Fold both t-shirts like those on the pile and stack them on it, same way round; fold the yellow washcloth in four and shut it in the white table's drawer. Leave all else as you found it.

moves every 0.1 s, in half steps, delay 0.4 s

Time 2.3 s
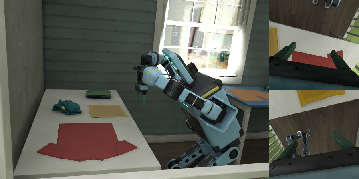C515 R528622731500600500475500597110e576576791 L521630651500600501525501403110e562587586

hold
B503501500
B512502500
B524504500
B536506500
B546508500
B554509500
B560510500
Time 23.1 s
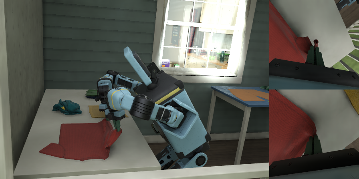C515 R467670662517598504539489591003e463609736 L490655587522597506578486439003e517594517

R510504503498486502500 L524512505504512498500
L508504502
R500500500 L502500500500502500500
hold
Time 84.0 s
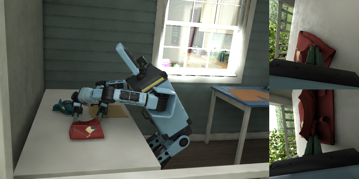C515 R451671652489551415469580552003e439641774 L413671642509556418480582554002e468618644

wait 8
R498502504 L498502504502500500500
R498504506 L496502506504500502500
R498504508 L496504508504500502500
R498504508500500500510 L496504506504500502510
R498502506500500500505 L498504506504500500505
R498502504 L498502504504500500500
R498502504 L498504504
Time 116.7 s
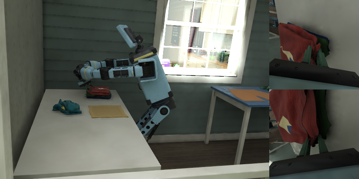C515 R403666854549587496413548486029e443609893 L408666818547587514413548491024e448609770

R478494497499502514500 L478494497499500514500
R476494497497502516500 L476492495497500516500
R474494497497500516500 L474494497497500516500
R476492495499500516500 L476494497497500516503
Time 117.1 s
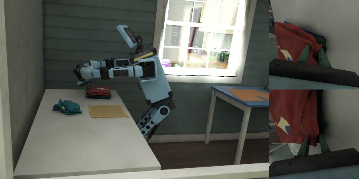C515 R400665853544589496411544486030e443608892 L405665818542590514411544490030e447608770

R478488495499502516500 L478490497499498516500
R482484499499502516504e499482524 L482484495499498514500
R488476503497500514500 L488474495499500514500e496478472
R494468504497500512505 L494466496497500514503e498472466
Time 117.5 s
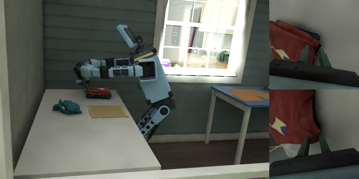C515 R395664853534594494407533486030e443606895 L400664817531594512406533490030e447606768

R498458504499502512500 L500458496499500512500
R502456504499502512500 L504458496499500510500
R500452504499500512500 L502452496499498512500
R502454506499500510504 L504454496499498512504
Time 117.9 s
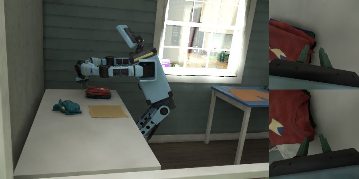C515 R392660853523597492403522486036e443603899 L396660816520597512403522489036e446604764

R502454506499500510500 L504454494499500510500
R502458506499500510500 L504458496499500510500
R502474504 L502472498
hold
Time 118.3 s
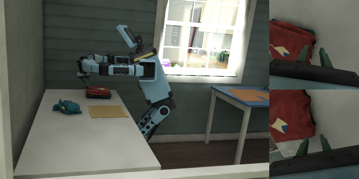C515 R392650854514599492402513487040e444599906 L397650816511599510402513487040e446598757

R500500500500500500500
hold
R500500500
hold
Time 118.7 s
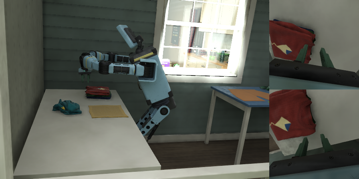C515 R392643855508599491401507487040e445595911 L397643815506599510401507487039e446594752

hold
R504494496502516500500 L501494490498486500500
R508488494504532500503e502486506 L505488480496472500503e503486478
R510484493504540500500 L507484476496468500500e506482472
R510484493504540500500 L509484475496468500500
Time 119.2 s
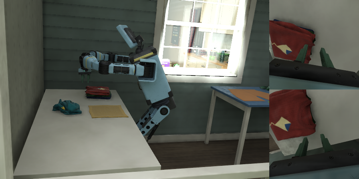C515 R392643855508599491401507487040e445595911 L397643815506599510401507487039e446594752

R510484493504538500500 L507484476496466500500
R510486493504538500500 L507486476496466500500
R510484493504538500500 L507484476498468500500
R510484493504540500503 L506484474498468500503
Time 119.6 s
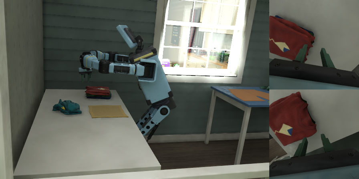C515 R394640853506599491401507510043e445593912 L398640811504600508405507469042e447592749

R510484493504540500500 L506484474496468500500
R510484493504538500500 L507484476496466500500
R510486493504538500500 L507484478496466500500
R512486493504540500500e500484498 L507484476496466498500
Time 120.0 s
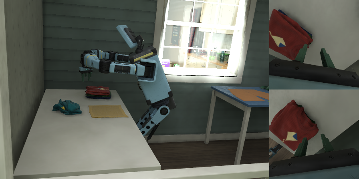C515 R396637852504600493408506538043e446591913 L400637805502600507416505446042e448590743

R512484493504538500500e500482498 L506484474496468498500e509484481
R510484493504538500503e500484496 L506486474498468500503e509484479
R510486493504538500500 L507486476498468500500
R512486493504540500504 L507486476496468500500
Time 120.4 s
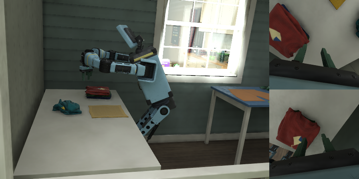C515 R398634851502600495423504564046e446589913 L401634800500600504432503427045e450588738

R512484493504540500500 L509484475496468500500
R510484493504536500500 L509486477496468500500
R506490496502522500500 L505490486498480500500
hold
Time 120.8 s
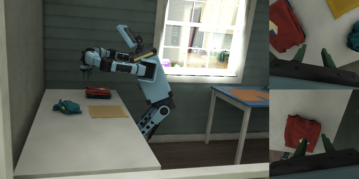C515 R400630849500600498444502583046e446586912 L402630794500600502452502412048e451585734

hold
hold
hold
hold
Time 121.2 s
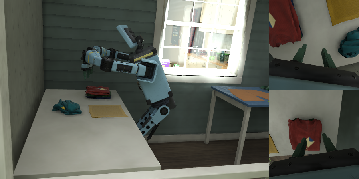C515 R402628848500600500463500593050e446584911 L404628790500600500469500405048e453583731

hold
B501504502
B502509504
B504514507
B505518509
B505522511
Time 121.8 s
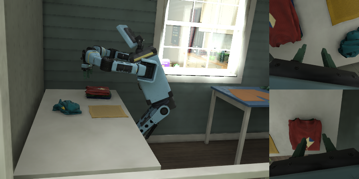C515 R402628848500600500463500593050e446584911 L404628791500600500468500405048e453583731

B506526513
B507529514
B508532516
B508535517
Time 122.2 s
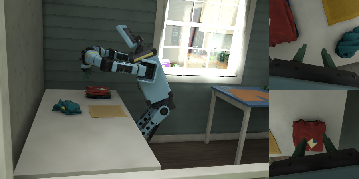C515 R400628840500600500461500592050e443584904 L403628783500600500470500405048e453583724

B508536518
B509537518
B509538519
B509538519
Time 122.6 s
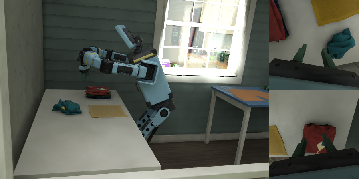C515 R397628822500600500457500590050e437584887 L403628765500600500474500403048e455583708

B509537518
B508536517
B508534517
B507531516
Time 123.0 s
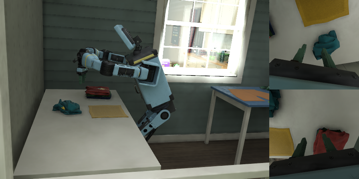C515 R395628797500600500452500588050e431584865 L403628741500600500480500402048e459583687

B507528514
B506525512
B505522511
L500500500 B504518509
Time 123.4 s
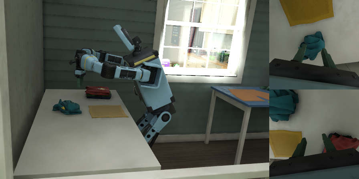C515 R393628773500600500448500585050e426584843 L405628717500600500485500401048e463583667

B504513506
B503508504
hold
hold
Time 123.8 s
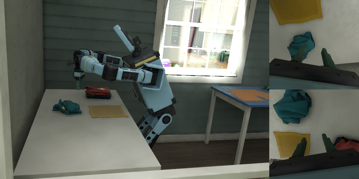C515 R393628756500600500444500583050e423584827 L407628701500600500489500401048e467583653

hold
hold
hold
R481512483498502504508 L503504484500508502506
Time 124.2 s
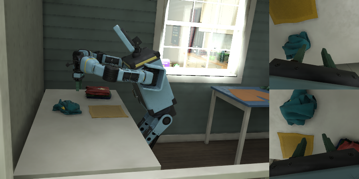C515 R393628750500600500443500582050e422584821 L407628694500600500490500400048e469584647

R462524466494506508517 L506506468500516502511
R456530458495506510500 L506508460502520504500
R456526458495506512509 L506508460502520504505
R456526458493506512500 L508508461500518504500
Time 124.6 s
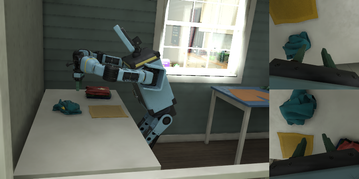C515 R393628751500600500443500582050e422584822 L408628695500600500490500401048e469584648

R456528460493506510509 L508508463500518502505
R454528461493506510500 L506508462502518502500
R454528461493506512508 L506508462502520504505
R456528458495506512500 L508508461500520504500
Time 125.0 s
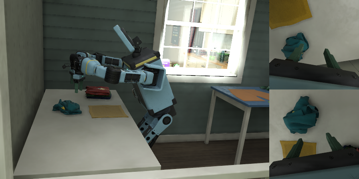C515 R384633743493600496447499585075e422587814 L409629687497600501477501403064e473585642

R456526460495506510508e511508453 L508508461500518504505
R456526460493506510500 L508508461502518504500
R458526462493506510500 L506508464502518502500
R475518475496504508500 L503504478
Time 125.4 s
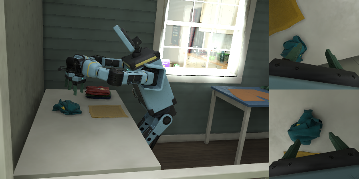C515 R374639734485598491451500587092e422591805 L410631679495600503463501407074e478587636

L502502494500504500500
hold
R500498502 L500500502
R500500500500498500492 L500500498500498500497
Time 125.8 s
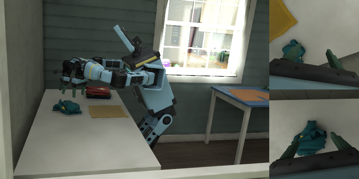C515 R365645726477597488454500589100e425593794 L412633671493600505451500413079e483589631

R498506504504486502500 L504498496500500502500
R499510510506474504492 L508498494e515492489
R501512514508468506500 L510498491500500502497
R501514514508466508491 L512498491502498502493
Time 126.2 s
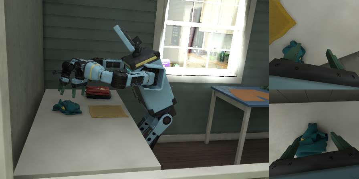C515 R364646725475596488455500589100e425594792 L412633670493600505449500414079e483589631

R501514512508466506500 L512498491502500502500
R499514512508466506491 L509498489502500502497
R501512512508466506500 L509498489
R501512514508468506492 L512498491500500502497
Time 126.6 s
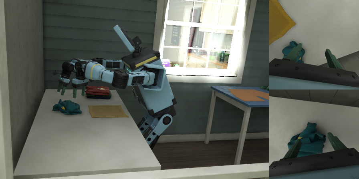C515 R364647727475596488442495581084e424595795 L413633669492600505449500414073e485588629

R499512514508468506500e497498518 L512498491500500504500
R499514514508468506491 L510498491502500504496
R499512512508466508500 L510498491
R501514512508466506492 L512498491502500502497
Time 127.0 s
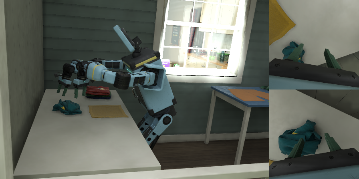C515 R364650729474596487423487563066e423596799 L415632667490599506450500414066e489589627

R501512514508468506500 L511498489
R501512512506468506492 L509498489500500502497
R501514512508466506500 L510498491500500502500
R499516512508470506500 L512498491502500502497
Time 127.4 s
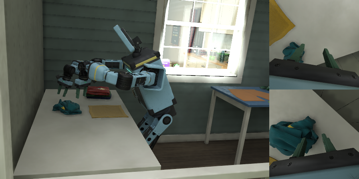C515 R364653732473595487411480541049e423597803 L418632665488599507449500414059e492589625

R496520506504482504500 L512498491502500502500
R494524500 L509498489502500502496
R494526496 L510500491502500502500
R494526494500500500500 L512500491500500502497
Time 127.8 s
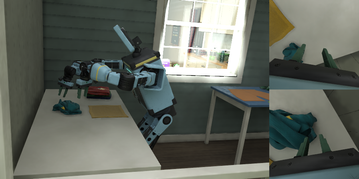C515 R364656735472595486405474516033e422598807 L420631663486599508450500414053e495589623

R494528494 L512498491500500502500
R492526496 L510498491502500504496
R492528496e503508486 L510498491
R494526496 L510498491
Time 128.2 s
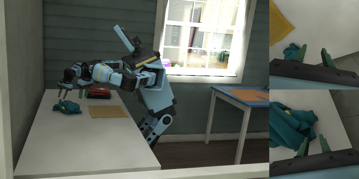C515 R363661735472595485404473508033e422601807 L422631661485598509450500414046e499590621

R496514498 L506498494
hold
hold
hold
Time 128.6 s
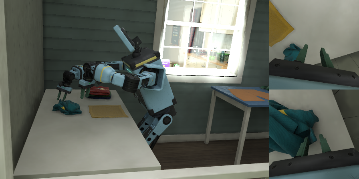C515 R361667735472595485404473508033e423604803 L424631659483598510450500414039e502590619

R500500500500500500491
hold
R500500500500500500492
R502498500
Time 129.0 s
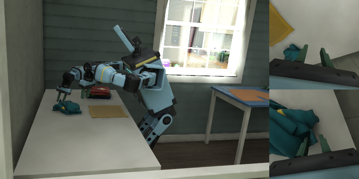C515 R361669734472595485404473508033e423605803 L425630658483598510450500414039e503590619

hold
hold
hold
hold
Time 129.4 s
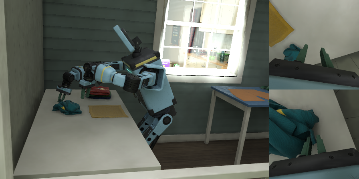C515 R361669734472595485404473508016e423605803 L425631658483598510450500414039e503590619

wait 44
R500500498500500500492
hold
R502500500
hold
hold
R500498500500500500493
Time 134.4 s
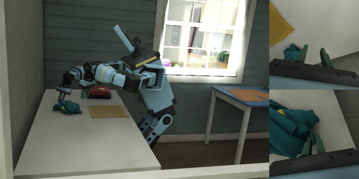C515 R361668734472595485404473508007e423605803 L425631658483598510450500414039e503590619

hold
hold
R502500500
hold
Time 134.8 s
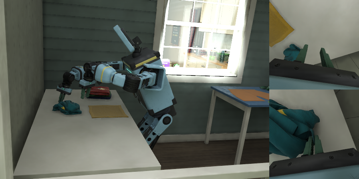C515 R361668734472595485404473508003e423605803 L425631658483598510450500414039e503590619

hold
R500496500
R502470500
R506444498500500502500
R508430496
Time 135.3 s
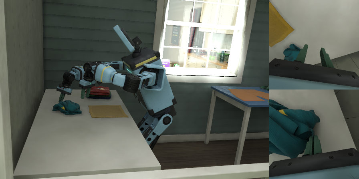C515 R361668734472595485404473508002e423604803 L425631658483598510450500414039e503590619

R508430496500500502500
R506430496
R508432498498500502500e496460506
R508430498e501458510
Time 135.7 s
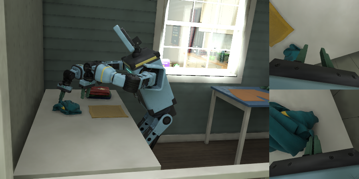C515 R362662734471595485404472508002e423601805 L425631658483598510450500414039e503590619

R510428497498500502500e500460508
R512428493494504504500
R512428493488508509500
R514426493487508511500 L500498500500500502500
